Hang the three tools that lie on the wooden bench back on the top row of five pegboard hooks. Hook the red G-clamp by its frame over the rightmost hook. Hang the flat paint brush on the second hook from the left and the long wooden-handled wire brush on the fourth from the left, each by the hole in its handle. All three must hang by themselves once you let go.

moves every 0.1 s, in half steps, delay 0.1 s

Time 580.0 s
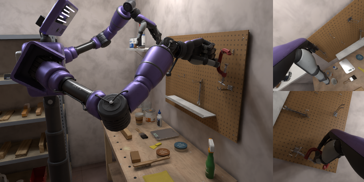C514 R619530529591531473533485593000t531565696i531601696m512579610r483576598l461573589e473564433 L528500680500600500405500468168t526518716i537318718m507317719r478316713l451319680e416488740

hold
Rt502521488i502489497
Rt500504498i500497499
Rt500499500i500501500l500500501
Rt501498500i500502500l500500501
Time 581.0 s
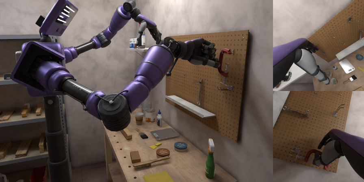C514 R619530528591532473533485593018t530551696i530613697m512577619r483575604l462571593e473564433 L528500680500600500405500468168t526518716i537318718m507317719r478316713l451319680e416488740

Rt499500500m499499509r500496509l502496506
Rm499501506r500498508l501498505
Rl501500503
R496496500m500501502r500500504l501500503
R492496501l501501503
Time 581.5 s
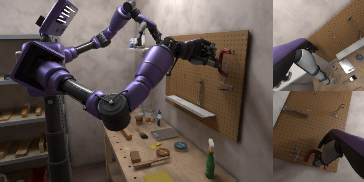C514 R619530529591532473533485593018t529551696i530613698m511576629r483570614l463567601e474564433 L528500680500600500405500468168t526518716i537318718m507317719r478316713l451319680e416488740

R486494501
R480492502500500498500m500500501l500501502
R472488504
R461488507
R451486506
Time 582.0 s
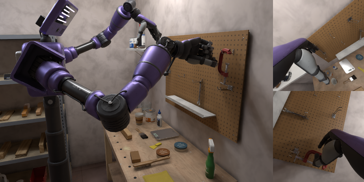C514 R613528530591531474532485593018t529551696i530613698m511576630r483570616l463568604e472564431 L528500680500600500405500469168t526518716i537318718m507317719r478316713l451319680e416488740

R443484505
R438482502
R434484498
R436488496
R446490495
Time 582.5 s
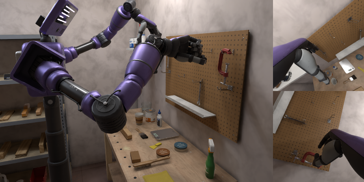C514 R596525531592530474532484594018t529551696i530613698m511576630r483570616l463568604e468563425 L527500680500600500405500469168t526518716i537318718m507317719r478316713l451319680e416488740

R458492496
R472492498
R482494496
hold
hold
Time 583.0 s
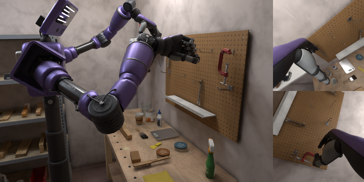C514 R590524531591531474532485593018t529551696i530613698m511576630r483570616l463568604e467562423 L528500680500600500405500468168t526518716i537318718m507317719r478316713l451319680e416488740

hold
hold
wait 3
R494498497
hold
hold
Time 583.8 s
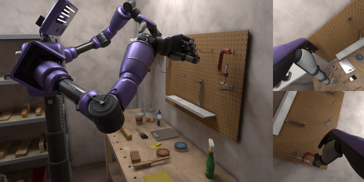C514 R590524531591531473533485593018t529551696i530613698m511576630r483570616l463568604e467562424 L528500680500600500405500468168t526518716i537318718m507317719r478316713l451319680e416488740

hold
R475492506t500498500i499502500 L490498503
R450488516500502502500 L485498509500498500500
R427492532502502504500 L474496516500496500500
R416504545503504506500 L464496525500496500500e486496517
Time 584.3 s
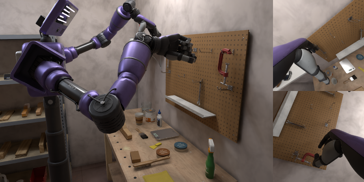C514 R581523534591533473533485593020t529549696i529615698m511576630r483570616l463568604e468562425 L525500682500600501406500467168t526518716i537318718m507317719r478316713l451319680e415488742

R417524555505508508500 L455496534500494500500e471488530
R424540562507510509500 L450496540498494500500e469492533
R434554568507510511500 L444498547498492502500e458488538
R440560569507510513500 L437498553500492504500e452484540
R446564569509510515500 L431494554500492504500e444476539
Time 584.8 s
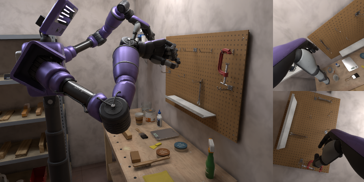C514 R562535550586542471540480589021t529549696i529615698m511576630r483570616l463568604e476571440 L512500694501600501408502460168t526518716i537318718m507317719r478316713l451319680e400483756

R450564570509508515500 L429494554498490504500e449486536
R452568570509508515500 L431494554498490504500e457498532
R455570572509508515500 L433496554500490504500e451490530
R461568575509510515500 L435498556502490504500e454488526
R461568573509510515500 L433496554500492504500e464504525
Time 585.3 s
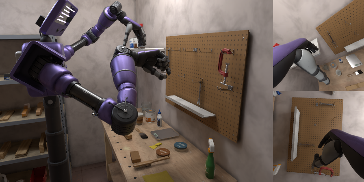C514 R551553567579554469549477584021t529549696i529616698m511576630r483570616l463568604e480581458 L496500708502600500412502453168t526518716i537318718m507317719r478316713l451319680e384479766

R459568573509508513500 L438494547500492504500e470504519
R461568573509508513500 L446496541500492504500e467490513
R464568571511508515500 L457496532502494504500e475490508
R466568571511506515500 L466496525502496504500
R465568573511506515500 L476496518
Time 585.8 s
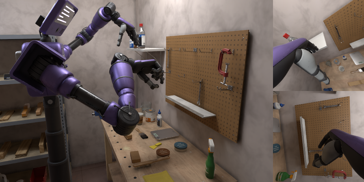C514 R540575589566568469560476576021t529549696i529616698m511576630r483570616l463568604e480595486 L481500721501600500416501446168t526518716i537318718m507317719r478316713l451319680e365477775

R467566575511508513500 L485496511500498504500
R467564573511508513500e480536570 L490498503
R465566573511506513500e476534566
R466564571513506513500e472534564
R465564573513508515500
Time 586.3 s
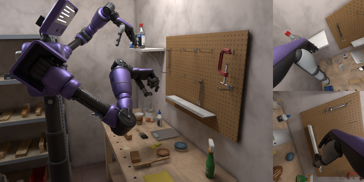C514 R531594610553579471570477567021t529549696i529616698m511576630r483570616l463568604e474606507 L479500722500600500416500445168t526518716i537318718m507317719r478316713l451319680e364478776

R467564573513508515500
R467562575513506513500
R467564573513506513500
R467564573513506513500e463526551
R467566573513508513500e464524547 L496496498
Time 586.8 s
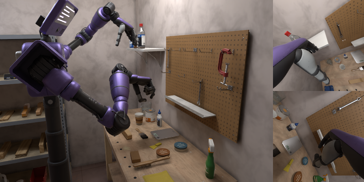C514 R522613631538589475579482558021t529549696i529616698m511576630r483570616l463568604e464614525 L479500722499600500416500445168t526518716i537318718m507317719r478316713l451319680e365478776

R470566572515508513500
R470568572515508513500
R470568570515506513500
R470570568515506513500e467516535
R470572566515508511500e496496520
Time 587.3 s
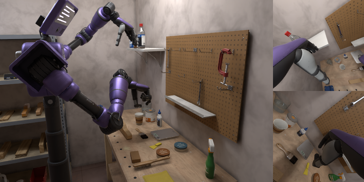C514 R513633651521596482587490549021t529549696i529616698m511576630r483570616l463568604e453620540 L479500722500600500416500445168t526518716i537318718m507317719r478316713l451319680e365478776

R472574564515508511500e526476506
R474574564515506513500e538466501
R475578558515506515500e534466503
R477582554515508515500e524474506
R477586550515506513500e526474504
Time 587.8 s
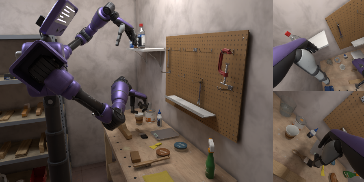C514 R505655669508599489592497540021t529549696i529616698m511576630r483570616l463568604e459613544 L479500722500600500416500445168t526518716i537318718m507317719r478316713l451319680e365478776

R480590544515506513500e532468501
R487592535513506511500e534462499
R490594527513504509500e532462501
R492586517511502507500e528468500
R495576508509502507500e522472500
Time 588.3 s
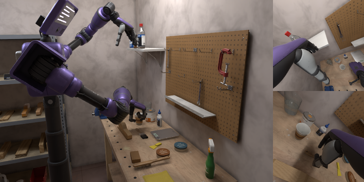C514 R500682680499600495594502535021t529549696i529616698m511576630r483570616l463568604e466604547 L479500722500600500416500445168t526518716i537318718m507317719r478316713l451319680e365478776

R498560502e518476502
R500544498e516480501
R500520496e510488501
Re504494500
hold
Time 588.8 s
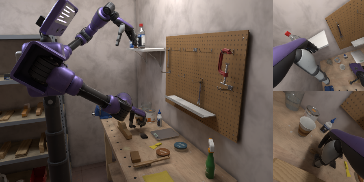C514 R500692681497600498594503534021t529549696i529616698m511576630r483570616l463568604e469600547 L479500722500600500416500445168t526518716i537318718m507317719r478316713l451319680e365478776

R498498498
hold
hold
hold
R498498500 L494496495
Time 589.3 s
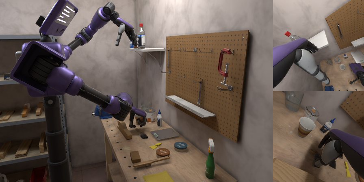C514 R500692681497600498594503534021t529549696i529616698m511576630r483570616l463568604e469600547 L479500722500600500416500445168t526518716i537318718m507317719r478316713l451319680e365478776

hold
R498498500
hold
hold
R498502498
R496506498
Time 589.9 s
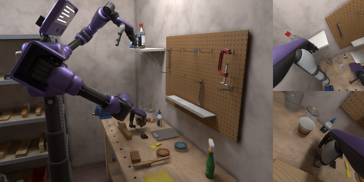C514 R500692681497600498594503534021t529549696i529616698m511576630r483570616l463568604e469600547 L479499722500600500416500445168t526518716i537318718m507317719r478316713l451319680e365478776

R494508499
R494508499
R494508499
R494510499
R494510499
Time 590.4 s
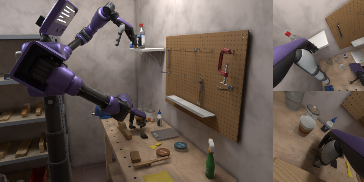C514 R500695681497600498594504534021t529549696i529616698m511576630r483570616l463568604e468601547 L479499722500600500416500445168t526518716i537318718m507317719r478316713l451319680e365478776

R496508498
R496508498
R498508498
R498508498
R498508500
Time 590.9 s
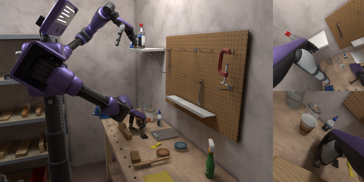C514 R499698681497600498594504534021t529549696i529616698m511576630r483570616l463568604e467602547 L479499722500600500416500445168t526518716i537318718m507317719r478316713l451319680e365478776

R496508500
R496508498
R498508498
R498508498
R498510500
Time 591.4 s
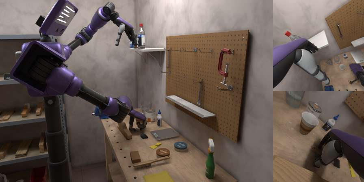C514 R499700681497600499594503534020t529549696i529615697m511576630r483570616l463568604e466603548 L479499722500600500416500445168t526518716i537318718m507317719r478316713l451319680e365478776

R496512500
R496496498 L498500500
Ri499502503
hold
hold
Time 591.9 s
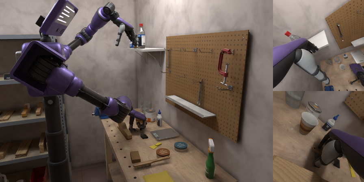C514 R500700681497600499594503534021t529549696i529615698m511576630r483570616l463568604e466604547 L479500722499600500416500445168t526518716i537318718m507317719r478316713l451319680e365478776

Ri500501500
hold
R496502500t500506500i501495500
R496506500
R496508500
R494510497t500503500i500496500
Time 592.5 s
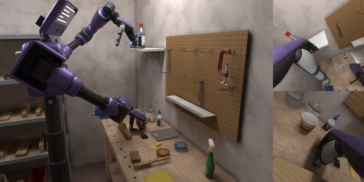C514 R500700681497600499594503534014t529554696i530612697m511576630r483570616l463568604e466604547 L479500722500600500416500445168t526518716i537318718m507317719r478316713l451319680e365478776

R492512497500500502500i500496501 L496498500
R492514497i500496501
Rt500502500i500497501
Rt500503498i500497499m500500499r500500499
Rt501515494i502486494m500500495r500501495l501501497
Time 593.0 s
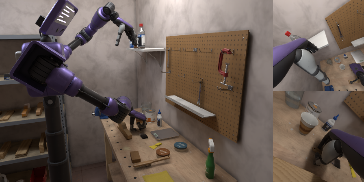C514 R500701681497600500594503534010t529556696i530609697m511576630r483570616l463568604e465604547 L479500722500600500416500445168t526518716i537318718m507317719r478316713l451319680e364478776

Rt503525489i505475488m500499494r500500495l501501495
Rt504528489i505474488m500500494r500500495
Ri505474488m500500494r500500495l501501496
R494508497m500500494r499501495l501501496
Rm500500495r499501495l501501496
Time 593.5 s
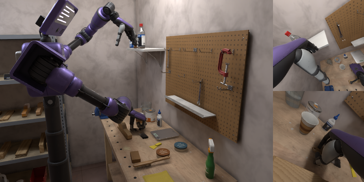C514 R500701681497600499594503534006t530559694i532606695m511576621r483571608l463570598e465604547 L479500722500600500416500445168t526518716i537318718m507317719r478316713l451319680e364478776

Rt503527489m500500495r499501495l500501496
Rm500500495r500501495l500501496
Rm500501495r500501495l500501496
hold
Rm500502497r499502497l500502497
